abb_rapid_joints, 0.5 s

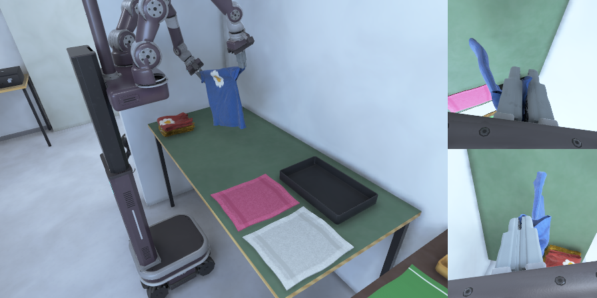R joints 10 21 3 114 18 33 -126, 463 -224 1296, 21 13 -97, -95 -18 -23, 2. L joints 20 38 31 100 -85 -36 -33, 476 197 1123, 39 -48 -78, 87 -8 49, 9. Torso joints 985. Base. Camera -218 -1280 1629, 40 76 -52, 86 -50 -7
T_ROB_R: MoveAbsJ [10.2,20.6,2.7,114.2,17.6,32.8,-125.8], vmax, fine, tool0;
T_ROB_R: g_MoveTo 2.4;
T_ROB_L: MoveAbsJ [19.6,38.3,30.5,99.9,-84.8,-36.2,-33.5], vmax, fine, tool0;
T_ROB_L: g_MoveTo 8.7;
Set_torso [985.0];
Set_base [0.0,0.0,0.0];

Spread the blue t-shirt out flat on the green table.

T_ROB_R: MoveAbsJ [13.1,27.5,5.5,110.5,21.9,29.4,-126.3], vmax, fine, tool0;
T_ROB_R: g_MoveTo 0.0;
T_ROB_L: MoveAbsJ [18.9,25.3,34.9,105.9,-71.7,-35.6,-42.3], vmax, fine, tool0;
T_ROB_L: g_MoveTo 5.4;
Set_base [0.0,0.1,0.0];
